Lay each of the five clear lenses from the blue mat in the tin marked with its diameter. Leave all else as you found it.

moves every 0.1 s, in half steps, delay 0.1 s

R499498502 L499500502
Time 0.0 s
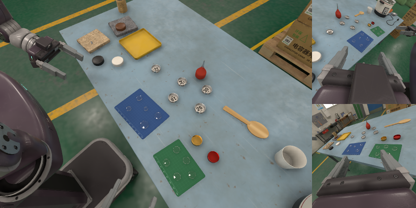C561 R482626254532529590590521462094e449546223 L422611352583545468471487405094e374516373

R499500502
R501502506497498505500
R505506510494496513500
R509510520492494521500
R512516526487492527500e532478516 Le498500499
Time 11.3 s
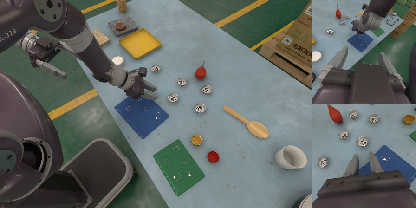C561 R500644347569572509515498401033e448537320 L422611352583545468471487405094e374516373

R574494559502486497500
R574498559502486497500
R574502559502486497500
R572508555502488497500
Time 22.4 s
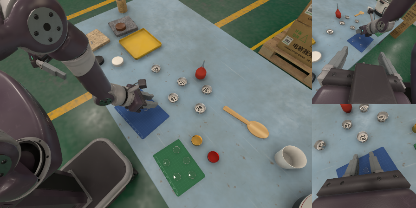C561 R488650334562573529543499410032e448539309 L422611352583545468471487405094e374516373

R476522489
R489516495
hold
R497502498
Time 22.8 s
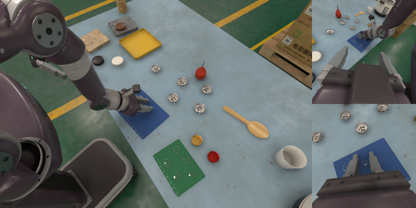C561 R486653334561574528543499410032e446542310 L422611352583545468471487405094e374516373

hold
R498500499
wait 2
R498506496
R497512498500500500495
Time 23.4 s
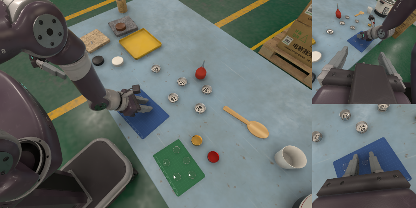C561 R485654334561574529543499410032e446543311 L422611352583545468471487405094e374516373

R497510498
R498504499
hold
hold
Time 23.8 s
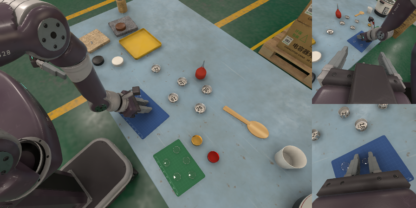C561 R485656334561574528543499410027e446544311 L422611352583545468471487405094e374516373

R499500497500500500495
hold
R500500500500500500496
hold
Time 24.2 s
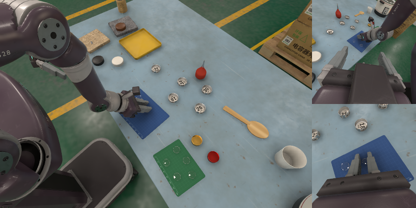C561 R485656334561574528543499410018e446544311 L422611352583545468471487405094e374516373

hold
R499500497500500500497
hold
R499500497500500500497
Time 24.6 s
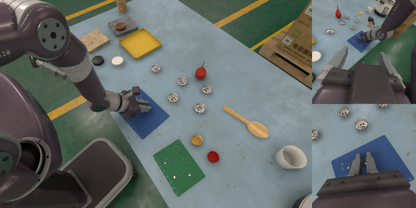C561 R485656334561574528543499410017e446544311 L422611352583545468471487405094e374516373

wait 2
R503492499
R506482502
R521472508
R540466516501498498500
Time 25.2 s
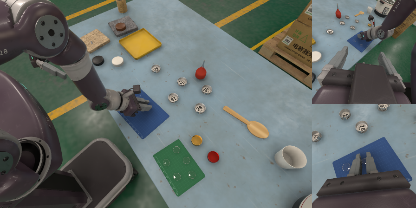C561 R487653335561574528543499410017e447541310 L422611352583545468471487405094e374516373

R563470524
R579478532502498497500
R584486535
R579494532
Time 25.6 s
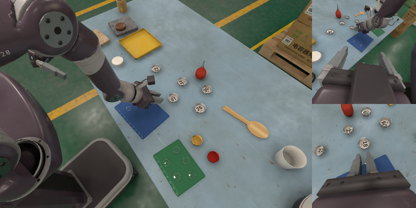C561 R505648342562572530544499410017e455540308 L422611352583545468471487405094e374516373

R562502525502498497500
R546506520
R529508511
R516510505
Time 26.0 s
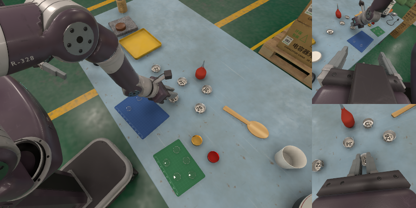C561 R514650346563572531545499411017e461544308 L422611352583545468471487405094e374516373

R506506502
R500502500
hold
R498500499
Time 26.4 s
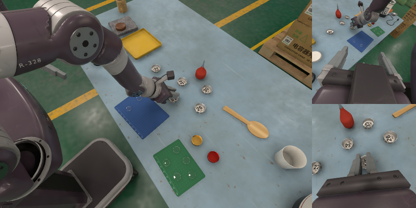C561 R515651346563571531545499411017e462545309 L422611352583545468471487405094e374516373

hold
hold
R499502497
R499506497
R499506497
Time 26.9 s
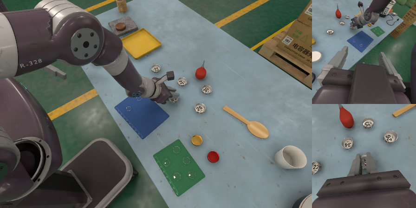C561 R515652346563571531545499411017e462546309 L422611352583545468471487405094e374516373

R501502498500500500504
hold
R498498499
hold
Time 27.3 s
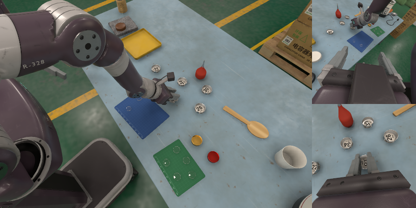C561 R515652346563571531545499411021e462546309 L422611352583545468471487405094e374516373

hold
hold
R496492500
R489484498500500500519
R474478500500498500500
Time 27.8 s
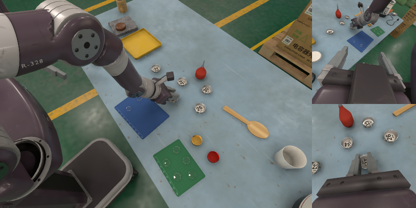C561 R513650346563571531545499411040e461545309 L422611352583545468471487405094e374516373

R455480500
R435484501500498500500
R422488503499496502500
R415494503
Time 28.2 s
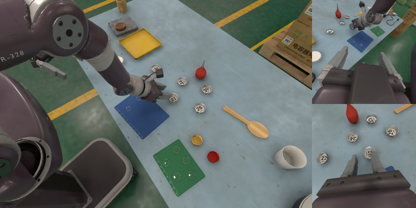C561 R501647347562572532547499412040e454540310 L422611352583545468471487405094e374516373

R412502503499496502500
R415510503499496502500
R423514501499496502500
R441518500
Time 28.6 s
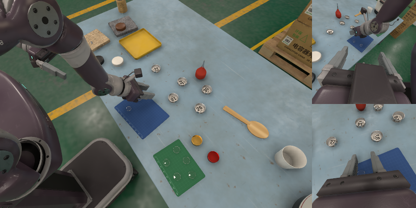C561 R482649347560572533550499413040e443539314 L422611352583545468471487405094e374516373

R460520500501498503500
R476518501
R487514499
R494508498
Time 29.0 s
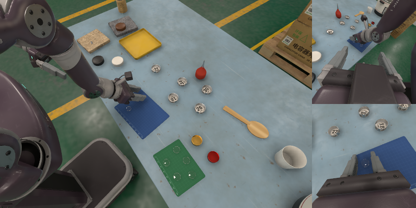C561 R477653348560573534550499413040e439543316 L422611352583545468471487405094e374516373

hold
hold
hold
R498508499
R497516498499498502495
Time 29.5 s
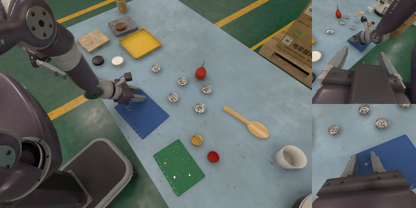C561 R477654348559573534550499413040e439544316 L422611352583545468471487405094e374516373

R497512498
R499506497500500500500
R499504497500500500495
hold
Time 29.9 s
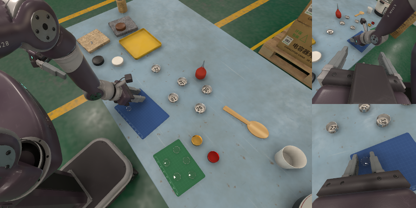C561 R477656348559573534551499414031e439545317 L422611352583545468471487405094e374516373

R498504499500500500496
hold
R498504499499500502496
hold
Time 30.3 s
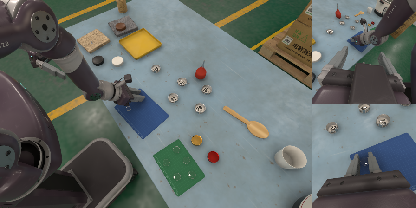C561 R477656348560573534550499414026e439545317 L422611352583545468471487405094e374516373

R499504497
hold
R499504497500500500497
hold
hold
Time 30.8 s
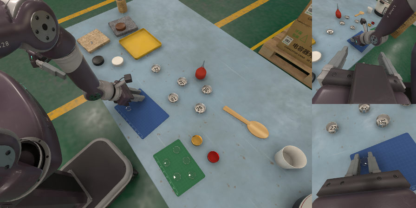C561 R477656348560573534550499414025e439545317 L422611352583545468471487405094e374516373

R502496497
R507488497
R520474494502502501500
R535466489500504500500
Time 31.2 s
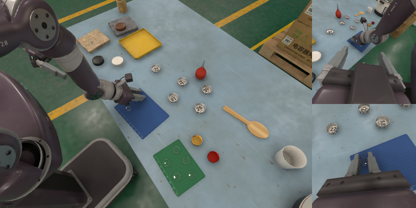C561 R480652347559573533550499413025e440543316 L422611352583545468471487405094e374516373

R556464486501506498500
R573468483501508498500
R584476480501508498500
R588482478499508497500
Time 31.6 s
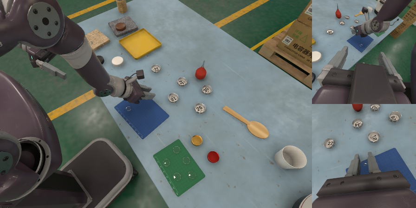C561 R493647344561573531546499411025e449538311 L422611352583545468471487405094e374516373

R591486477500508496500
R589490476501508498500
R591492477501508498500
R589494479500508496500
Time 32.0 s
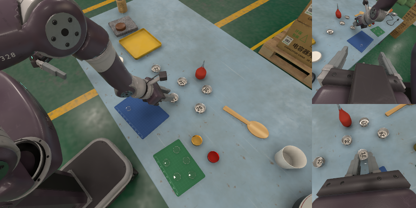C561 R516645339564572527540499408025e460538305 L422611352583545468471487405094e374516373

R589500479500508496500
R589502479501508498500
R582508479501508498500
R574510481501506498500
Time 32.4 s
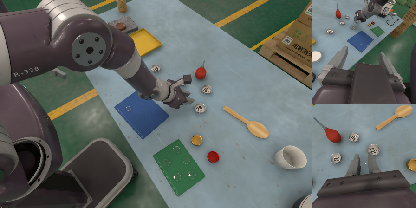C561 R533646335566571524535499406025e470543301 L422611352583545468471487405094e374516373

R557512484501506498500
R543514489
R525514495499502497500
R511512498499502497500
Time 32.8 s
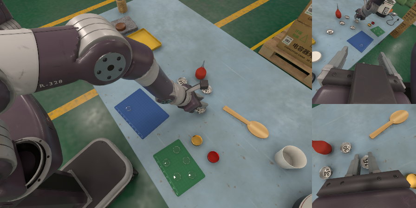C561 R543650333568570522533498405025e475548300 L422611352583545468471487405094e374516373

R501506498
R500502500
hold
R498498499
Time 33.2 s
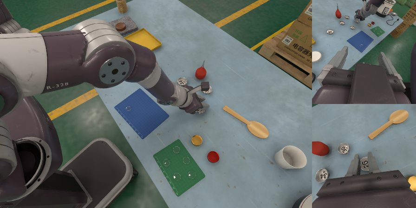C561 R544651333568570522532499405025e476550300 L422611352583545468471487405094e374516373

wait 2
R495502497
R492506495
R492506495
R495504497502502501506
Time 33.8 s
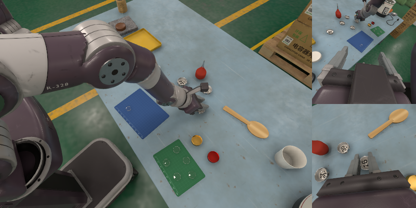C561 R543652332568570522532498405025e475551300 L422611352583545468471487405094e374516373

hold
R498498499500500500500
R498498499
hold
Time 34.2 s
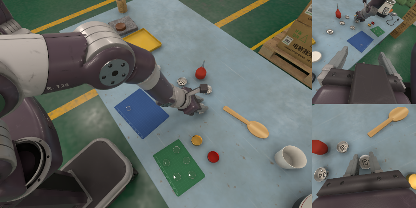C561 R542652332568570522531499405031e475551300 L422611352583545468471487405094e374516373

hold
R494490498
R487482499500498500505
R471476501
